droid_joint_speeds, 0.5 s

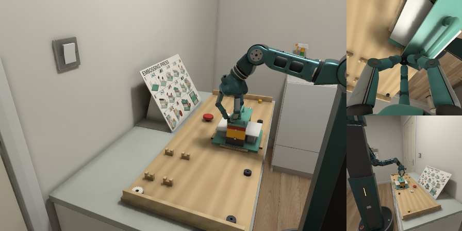R joints 99 16 85 7 -62 168, 22 -456 141, -1 0 -100, -3 100 0, 17, tips 0 -17 152, 14 8 153, -15 9 152. Torso joints 841. Base. Camera 865 -305 528, -83 -38 -42, -41 91 -1

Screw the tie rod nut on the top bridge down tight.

[0.18, 0.12, -0.13, 0.79, -0.43, -1.35, 0.77, 0.000, -0.009, 0.000, 0.009, 0.004, -0.003, -0.005, 0.002, 0.000, 0.000, 0.000, 0.000, 0.000]
